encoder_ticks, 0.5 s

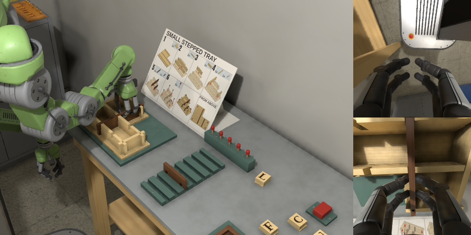R joints -43 19 38 45 136 127 73, 458 158 866, -1 1 -100, -25 97 1, 6, tips 19 -11 146, 18 11 147, -18 12 146, -18 -11 146. L joints -4 -41 -5 111 158 76 162, 134 195 630, 0 0 -100, -100 0 0, 9, tips 18 13 147, 18 -12 146, -18 -12 147, -18 13 146. Torso joints 727. Base. Camera 27 -1282 1980, 33 72 -61, 91 -41 0
1561,2259,2481,2560,3591,3497,2877,6,19,-11,146,18,11,147,-18,12,146,-18,-11,146,2007,1577,1996,3308,3851,2918,3894,9,18,13,147,18,-12,146,-18,-12,147,-18,13,146,727,0,0,2048

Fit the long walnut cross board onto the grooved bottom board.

1561,2259,2480,2561,3591,3497,2878,15,19,-16,147,18,16,147,-18,17,146,-18,-16,147,2007,1577,1996,3309,3851,2918,3894,10,18,13,147,18,-13,146,-18,-13,147,-18,12,147,727,0,0,2048
